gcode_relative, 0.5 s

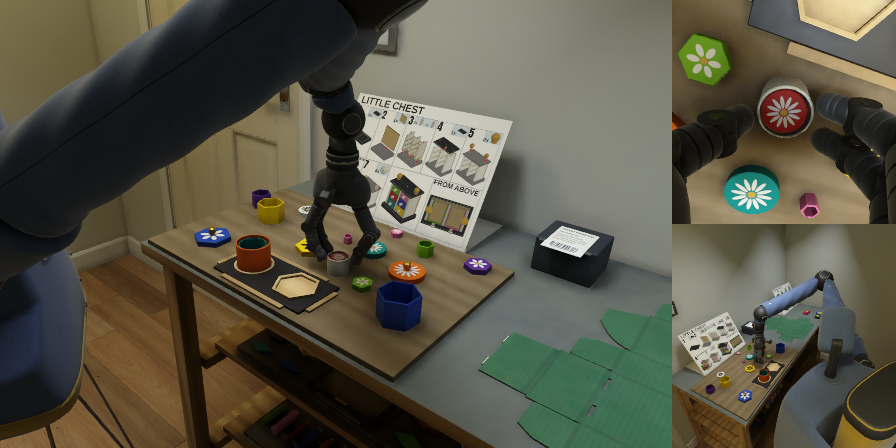R 648 -24 53, 0 1 -100, -68 73 0, 46, tips 0 -35 177, 15 34 179, -15 33 178. Base. Camera 300 -876 545, 33 84 -42, 93 -36 2

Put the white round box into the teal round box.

G91 G1 X-0.1 Y0.8 Z2.2 A0.0 B0.0 C0.0 S20.1
M100 (thumb) 0.0 6.0 -1.6
M100 (index) 0.0 -4.1 -1.5
M100 (middle) 0.0 -4.2 -1.1
